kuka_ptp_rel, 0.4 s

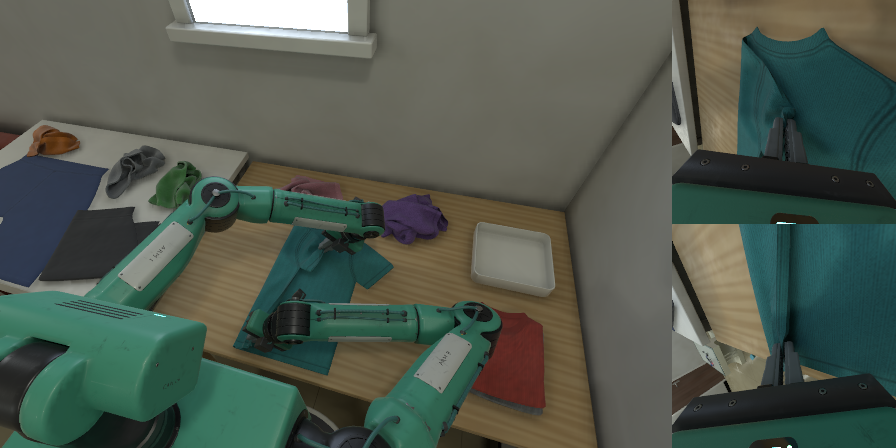R joints 65 27 -91 136 53 -60 110, 308 72 28, -1 64 -77, 0 -77 -64, 4. L joints 94 -10 -117 62 93 -106 69, 612 -18 32, 0 64 -76, 0 -76 -64, 5. Torso joints 505. Base. Camera 50 -264 871, 60 22 -77, 28 -96 -5

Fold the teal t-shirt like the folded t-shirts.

R: PTP_REL {A1 0.40, A2 -0.03, A3 -0.26, A4 0.03, A5 0.08, A6 0.24, A7 0.27}
R: GRIP(0.0)
L: PTP_REL {A1 -0.01, A2 -0.14, A3 -0.09, A4 -0.17, A5 0.00, A6 -0.22, A7 -0.08}
L: GRIP(6.8)
